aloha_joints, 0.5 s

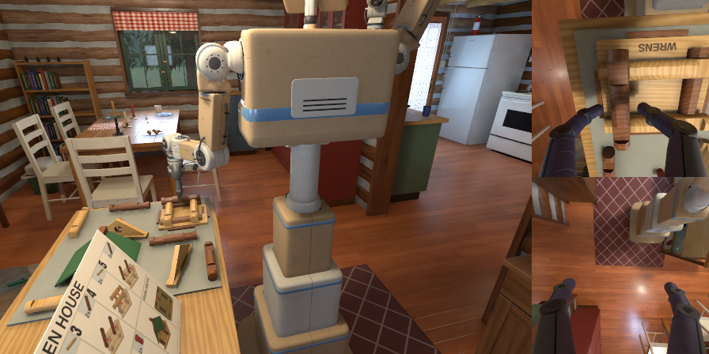R joints -3 146 20 118 -64 53 53, 284 -378 545, 0 0 -100, 0 100 0, 126, tips 0 -74 146, 0 74 147. L joints 4 2 31 89 -4 -93 -27, 300 441 69, 1 0 -100, -100 0 -1, 49, tips 0 33 145, 0 -32 146. Torso joints 748. Base. Camera -867 344 635, 89 -21 -40, -24 -97 -1
[0.066, 0.034, 0.545, 1.551, -0.066, -1.617, -0.476, 0.39, 0.000, 0.033, 0.145, 0.000, -0.032, 0.146, -0.052, 2.551, 0.346, 2.055, -1.115, 0.927, 0.928, 1.00, 0.000, -0.074, 0.146, 0.000, 0.074, 0.147, 0.748, 0.000, 0.000, 0.000]

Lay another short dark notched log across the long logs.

[0.048, 0.216, 0.431, 1.510, -0.058, -1.556, -0.407, 0.39, 0.000, 0.033, 0.146, 0.000, -0.033, 0.146, -0.053, 2.551, 0.346, 2.055, -1.115, 0.926, 0.928, 1.00, 0.000, -0.074, 0.146, 0.000, 0.074, 0.147, 0.748, 0.000, 0.000, 0.000]
